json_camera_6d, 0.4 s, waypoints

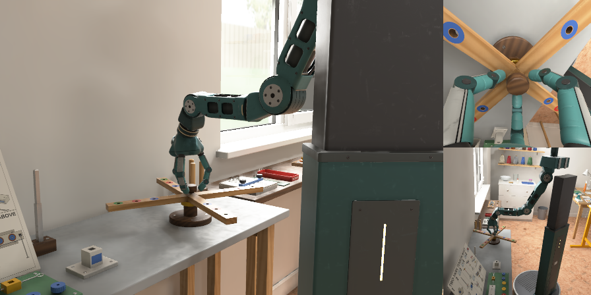R -91 114 1265, 9 99 5, 67 -2 -75, 44, tips 0 -30 153, 26 15 152, -26 15 152. Base. Camera 412, 1 -99 -16
{"arm": {"position": [-0.091, 0.114, 1.265], "rotation": [0.742, -0.101, 0.663, 0.665, -0.019, -0.747], "gripper": 0.044, "thumb": [0.000, -0.030, 0.153], "index": [0.026, 0.015, 0.152], "middle": [-0.026, 0.015, 0.152]}, "base": [0.000, 0.000, 0.000]}

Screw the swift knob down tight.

{"arm": {"position": [-0.091, 0.114, 1.265], "rotation": [0.726, -0.103, 0.680, 0.682, -0.022, -0.731], "gripper": 0.039, "thumb": [0.000, -0.025, 0.153], "index": [0.022, 0.013, 0.152], "middle": [-0.022, 0.013, 0.152]}, "base": [0.000, 0.000, 0.000]}
